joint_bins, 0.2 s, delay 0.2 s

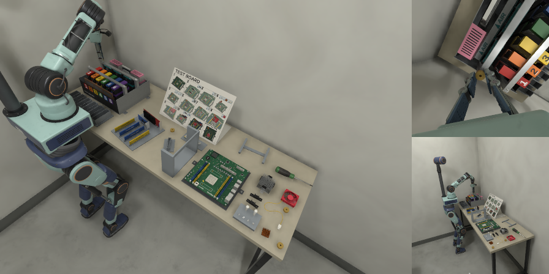R joints -10 61 50 71 -46 68 104, 527 365 186, 0 0 -100, -68 -73 0, 25. Torso joints 406. Base. Camera -302 -895 1009, 61 31 -73, 55 -83 11

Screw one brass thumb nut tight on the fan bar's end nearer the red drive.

128 128 127 128 129 128 132 30 128 128 128 128
